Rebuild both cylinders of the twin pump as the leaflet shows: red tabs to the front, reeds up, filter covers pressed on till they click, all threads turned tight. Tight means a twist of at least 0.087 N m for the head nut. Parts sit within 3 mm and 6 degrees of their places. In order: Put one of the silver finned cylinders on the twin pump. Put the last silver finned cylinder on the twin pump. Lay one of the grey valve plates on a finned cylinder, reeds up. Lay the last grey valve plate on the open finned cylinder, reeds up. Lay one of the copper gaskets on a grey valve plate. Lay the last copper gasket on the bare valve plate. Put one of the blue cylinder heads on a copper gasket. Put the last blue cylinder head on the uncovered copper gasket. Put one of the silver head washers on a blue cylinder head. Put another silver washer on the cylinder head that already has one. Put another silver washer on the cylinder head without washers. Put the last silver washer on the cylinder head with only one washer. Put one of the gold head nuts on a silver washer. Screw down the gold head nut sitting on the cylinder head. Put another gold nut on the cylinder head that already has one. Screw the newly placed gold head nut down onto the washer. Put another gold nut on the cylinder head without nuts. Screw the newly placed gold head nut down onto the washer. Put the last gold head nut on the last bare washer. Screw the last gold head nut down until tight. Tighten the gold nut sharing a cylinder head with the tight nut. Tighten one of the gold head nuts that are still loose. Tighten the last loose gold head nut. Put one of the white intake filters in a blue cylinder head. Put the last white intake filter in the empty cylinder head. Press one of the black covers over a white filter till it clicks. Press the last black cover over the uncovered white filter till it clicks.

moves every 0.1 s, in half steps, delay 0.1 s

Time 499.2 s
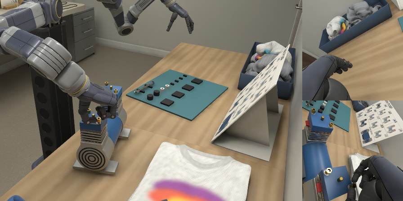C529 R471615418500600500581500559004t515533606i521561608m507543570r490540564l478540557e396570450 L543616645500600500401500516096t515512623i521394624m504394625r487393622l472396602e468620671

Rt492502500i507496500
Rt497504500i503495499
Rt502506499i498494498
Rt505508499i495492498
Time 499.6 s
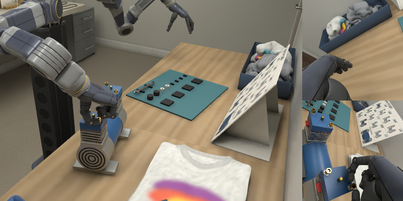C529 R471615418500600500581500559000t509537606i527555607m507543570r490540564l478540557e397570450 L543616645500600500401500516096t515512623i521394624m504394625r487393622l472396602e468620671

Rt506505499
hold
Ri496496498
Rt505505497i496496497
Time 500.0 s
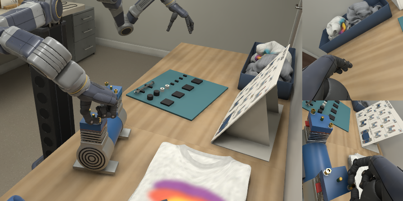C529 R472615418500600501581500559000t511537607i525554608m507543570r490540564l478540557e397570450 L543616645500600500401500516096t515512623i521394624m504394625r487393622l472396602e468620671

Rt506505497i496496497
Rt506505497i497496497
Rt506505497
hold
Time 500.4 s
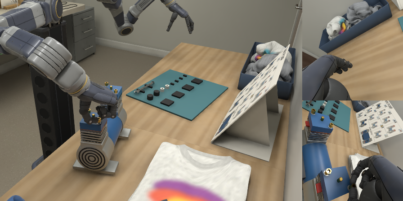C529 R472615418500600501581500559000t516536607i520556609m507543570r490540564l478540557e397570450 L543616645500600500401500516096t515512623i521394624m504394625r487393622l472396602e468620671

Rt504506497
Rt502500499i499501499
Rt501498499i498503499
Rt501497499i498505499
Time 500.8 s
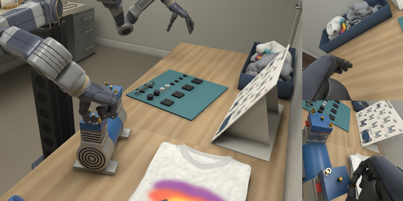C529 R471615418500600501581500559001t518535606i519558608m507543570r490540564l478540557e397570450 L543616645500600500401500516096t515512623i521394624m504394625r487393622l472396602e468620671

Rt499498500i501504500
Rt495499500i505501500
Rt491501500i508498500
Rt490502500i508496500
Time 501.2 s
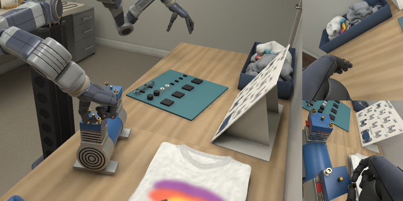C529 R471616418500600501581500559004t514533606i523560608m507543570r490540564l478540557e396570450 L543616645500600500401500516096t515512623i521394624m504394625r487393622l472396602e468620671

Rt494503500i504496500
Rt500505499i500494499
Rt504507499i496493498
Rt506507499i496493498
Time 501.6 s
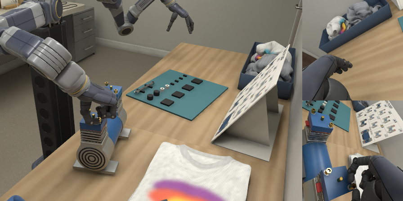C529 R471615418500600500581500559000t509538606i526554607m507543570r490540564l478540557e397570450 L543616645500600500401500516096t515512623i521394624m504394625r487393622l472396602e468620671

hold
Rt506504499i497496498
Rt506504498
Rt506504497i496496497
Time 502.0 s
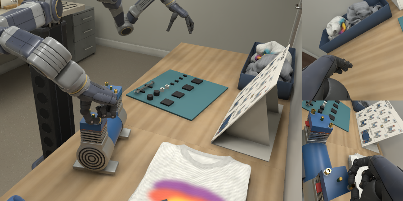C529 R472615418500600500581500559000t511537607i524555608m507543570r490540564l478540557e397570450 L543616645500600500401500516096t515512623i521394624m504394625r487393622l472396602e468620671

Rt506505497
Rt506505497i497496497
Ri497495497
Rt505506497
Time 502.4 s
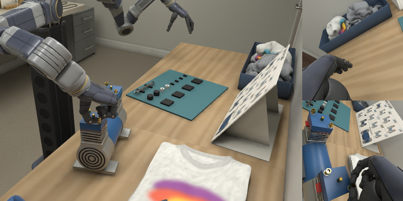C529 R472615418500600501581500559000t516536607i520556608m507543570r490540564l478540557e397570450 L543616645500600500401500516096t515512623i521394624m504394625r487393622l472396602e468620671

hold
Rt502499499i500502499
Rt501497499i499505499
Rt500497499i500505499
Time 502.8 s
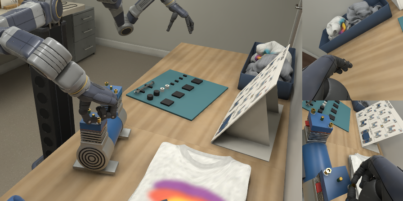C529 R471616418500600501581500559003t518534606i518559607m507543570r490540564l478540557e397570450 L543616645500600500401500516096t515512623i521394624m504394625r487393622l472396602e468620671

Rt496498500i503502500
Rt492500500i507499500
Rt490502500i509497500
Rt493503500i506496500
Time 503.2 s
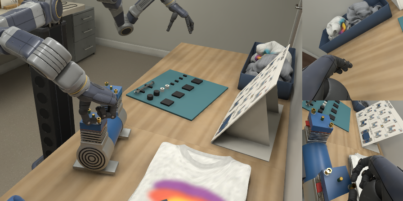C529 R471616418500600501581500559003t511533606i525560607m507543570r490540564l478540557e396570450 L543616645500600500401500516096t515512623i521394624m504394625r487393622l472396602e468620671

Rt498504500i502495500
Rt503506499i497493499
Rt505508498i495492497
Rt505505499i496495498
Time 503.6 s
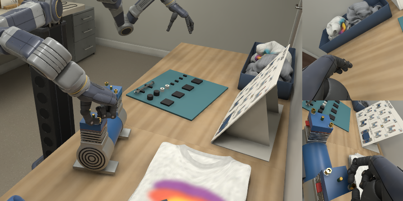C529 R471615418500600501581500559000t509538606i525554607m507543570r490540564l478540557e397570450 L543616645500600500401500516096t515512623i521394624m504394625r487393622l472396602e468620671

Rt505504499
Rt506504498
Ri497496497
Rt506504497
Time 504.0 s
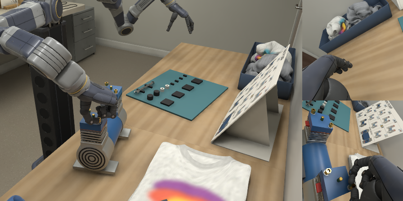C529 R472615418500600500581500559000t512537607i524555608m507543570r490540564l478540557e397570450 L543616645500600500401500516096t515512623i521394624m504394625r487393622l472396602e468620671

Rt506505497i496496497
Rt506505497
hold
Rt504506497
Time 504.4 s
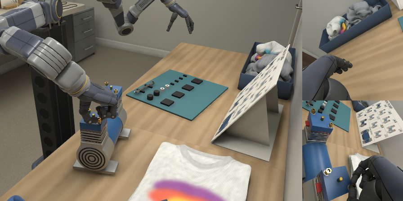C529 R472615418500600501581500559000t517536607i519556608m507543570r490540564l478540557e397570450 L543616645500600500401500516096t515512623i521394624m504394625r487393622l472396602e468620671

Rt501499499i499501499
Rt501498499i499504499
Rt501497500i499505500
Rt499498500i502503500
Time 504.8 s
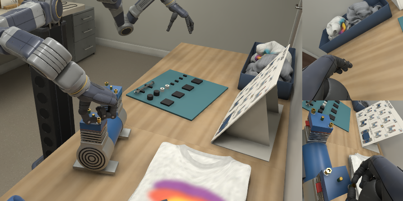C529 R471615418500600501581500559004t518533606i518560608m507543570r490540564l478540557e397570450 L543616645500600500401500516096t515512623i521394624m504394625r487393622l472396602e468620671

Rt494499500i506500500
Rt490501500i508497500
Rt490502500i507496500
Rt495504500i503496500
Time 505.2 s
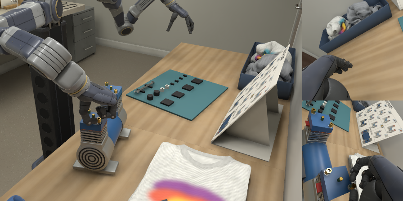C529 R471615418500600500581500559002t509534606i526558608m507543570r490540564l478540557e397570450 L543616645500600500401500516096t515512623i521394624m504394625r487393622l472396602e468620671

Rt501506499i499494499
Rt505508499i496493498
Rt507506499i496494498
hold
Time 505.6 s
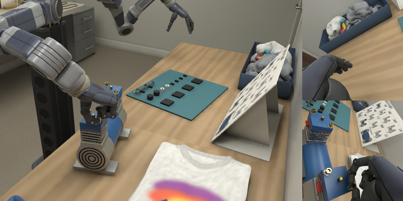C529 R471615418500600500581500559000t509538606i525554608m507543570r490540564l478540557e397570450 L543616645500600500401500516096t515512623i521394624m504394625r487393622l472396602e468620671

Rt506504498
Ri497496497
Rt506504497
Rt506504497i496496497
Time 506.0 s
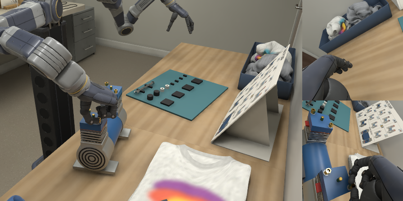C529 R472615418500600501581500559000t512537607i523555608m507543570r490540564l478540557e397570450 L543616645500600500401500516096t515512623i521394624m504394625r487393622l472396602e468620671

Rt506505497
Rt505505497i497495497
Rt505506497
Rt502500499i499500499
